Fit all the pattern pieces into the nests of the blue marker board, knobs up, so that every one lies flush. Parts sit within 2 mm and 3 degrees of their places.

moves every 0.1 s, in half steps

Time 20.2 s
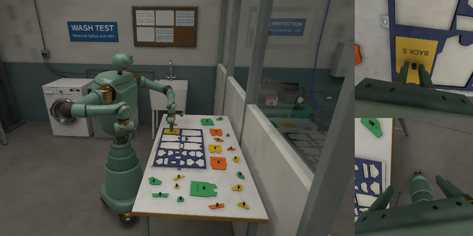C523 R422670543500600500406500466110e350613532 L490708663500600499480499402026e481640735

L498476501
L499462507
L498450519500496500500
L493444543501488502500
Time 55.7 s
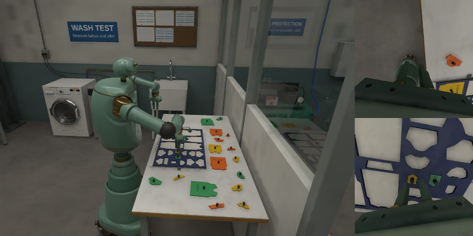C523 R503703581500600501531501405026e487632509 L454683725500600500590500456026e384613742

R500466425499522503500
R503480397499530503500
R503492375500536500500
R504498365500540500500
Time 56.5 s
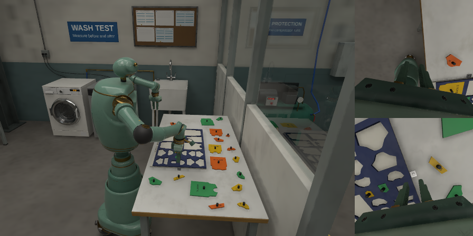C523 R504697531500600501481501402026e457623478 L453683725500600500590500456026e384613742

R503518392498530501500
R502526424500522500500
R501530458499512498500
R499524484499504498500
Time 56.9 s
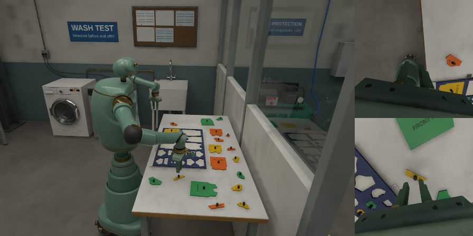C523 R504702514500600501465501406026e449621474 L453683725500600500590500456026e384613742

R499516496
R499510498
R500506500
hold
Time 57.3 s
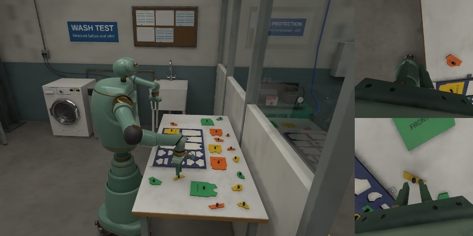C523 R504705513500600500464500407026e449622474 L453683725500600500590500456026e384613742

hold
hold
R499506503
R498516504
R498522501
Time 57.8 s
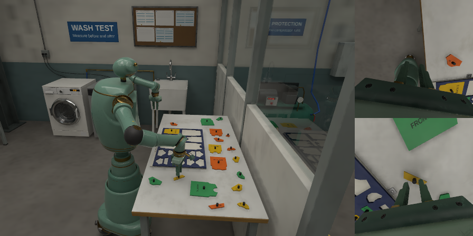C523 R504706514500600500464500407026e450623474 L453683725500600500590500456026e384613742

R500524500
R498520501
R497514499
hold
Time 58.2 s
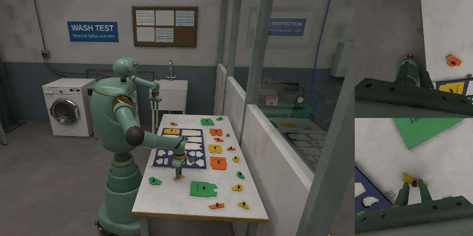C523 R504711514500600500464500407026e451624475 L454683725500600500590500456026e384613742

hold
hold
R500500500500500500474
hold
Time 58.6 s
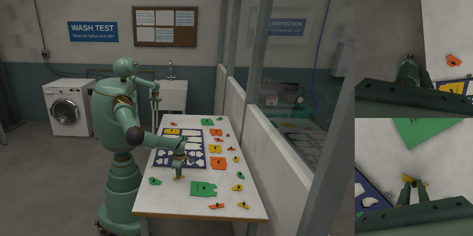C523 R504711514500600500464500407011e451624475 L453683725500600500590500456026e384613742

hold
hold
R500492500
R500478500
R499462506500506500500
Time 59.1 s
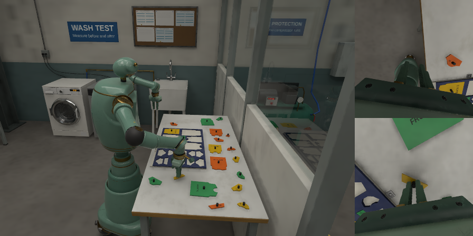C523 R504709514500600500464500407010e450623475 L454683725500600500590500456026e384613742

R501450516500514500500
R503446537500528500500
R503446563499548503500
R506460585499564503500e553498525
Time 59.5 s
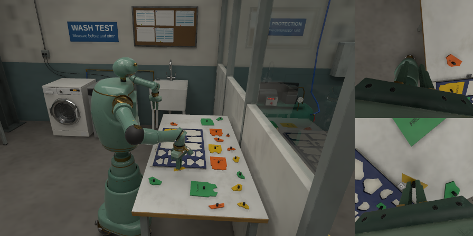C523 R504699519501600500450501413010e452622475 L453683725500600500590500456026e384613742

R507482601501576502500
R507496608500584500500
R507500611500588500500
R506500609500588500500
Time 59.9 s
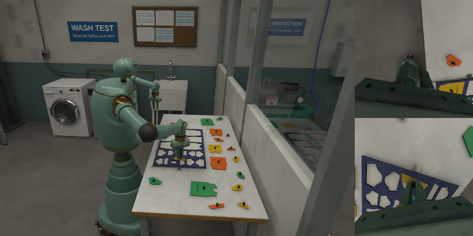C523 R506696541500600500411500454010e467624484 L454683725500600500590500456026e384613742

R507500611500588500500
R508498610500588500500
R507498611500588500500
R506498609502586499500e562490586
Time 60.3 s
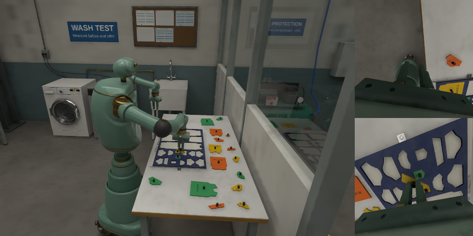C523 R508696567500600500403500524010e483625501 L454683725500600500590500456026e384613742

R506500609502586499500
R508502610502580499500
R508508610502568499500
R506518599500548500500
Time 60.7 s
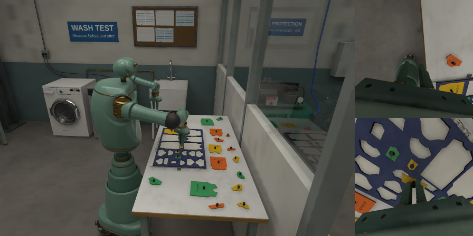C523 R510696588500600500428500569010e494623522 L453683725500600500590500456026e384613742

R505530586502528499500
R504534560502512499500
R501532531
R501524512
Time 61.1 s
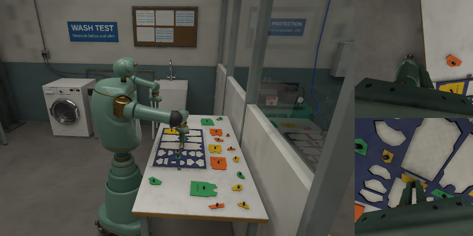C523 R511703604500600500442500581010e497627536 L454683725500600500590500456026e384613742

R499516503
R500510500
R499506498
hold
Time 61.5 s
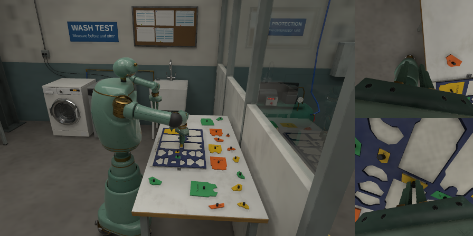C523 R511706605500600500442500581010e497629537 L453683725500600500590500456026e384613742

R499500498
hold
R500500500
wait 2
R500500500
R500500500502500499500
R500502500
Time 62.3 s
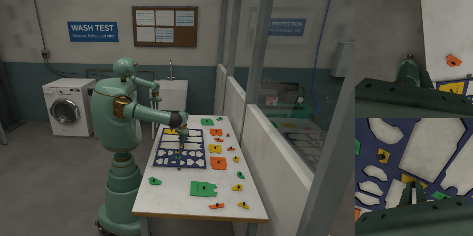C523 R511706605501600501442500581010e497630536 L453683725500600500590500456026e384613742

R499504498
R500508500
R500512500
R500510500
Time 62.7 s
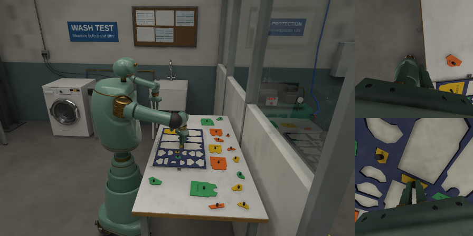C523 R511708605500600501442500581010e497631536 L453683725500600500590500456026e384613742

R499506498
hold
hold
R499500498500498500515
hold
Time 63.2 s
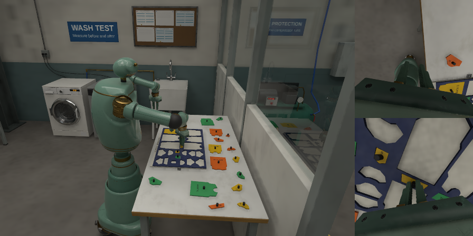C523 R511709605501600501441500581021e497631536 L453683725500600500590500456026e384613742

R500500500500500500500
hold
R498492501
R500478500
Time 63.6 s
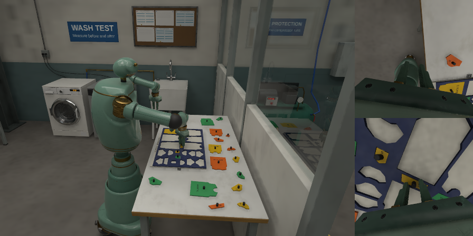C523 R511708605500600501441500581025e497631536 L454683725500600500590500456026e384613742

R503462493
R505450482
R508452458
R515466430500498500500
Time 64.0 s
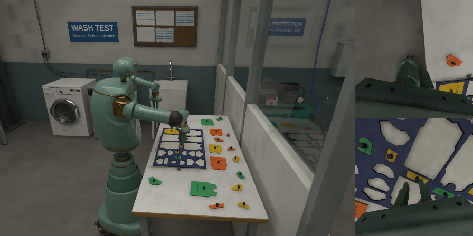C523 R512699601501600501441500581025e497625531 L453683725500600500590500456026e384613742

R524480402
R527492386498496501500
R529498377
R530500372498496501500
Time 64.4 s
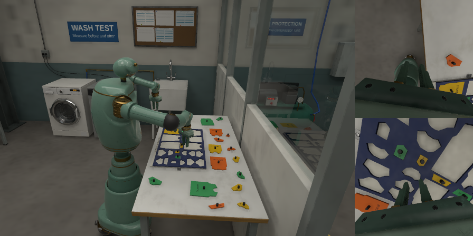C523 R517697581501600501439500580025e491623512 L454683725500600500590500456026e384613742

R530500372
R531500373500498500500
R532500375500496500500
R529500375
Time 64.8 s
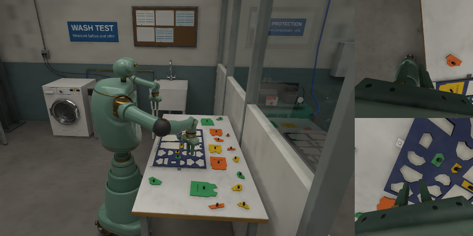C523 R524697551500600501437499578025e479623495 L453683725500600500590500456026e384613742

R530498376498498501500
R531498373498496501500
R530500376
R529500375499498498500
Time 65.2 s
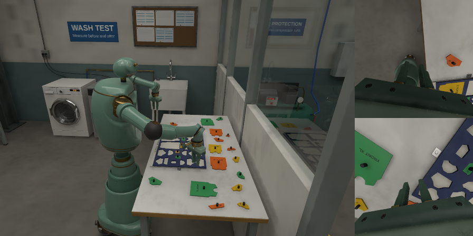C523 R530697527500600501435499576025e471623487 L453683725500600500590500456026e384613742

R531498373499496498500
R533498372
R530506383e500502500
R523518405497498499500e507504507
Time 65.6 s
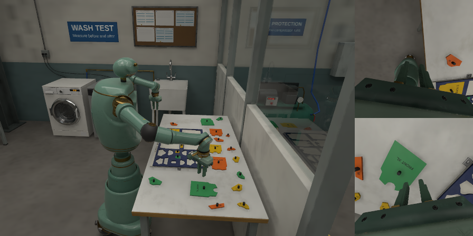C523 R536697501500600501434499575025e468623485 L453683725500600500590500456026e384613742

R518526430
R510528462499498498500
R506524487
R502518499
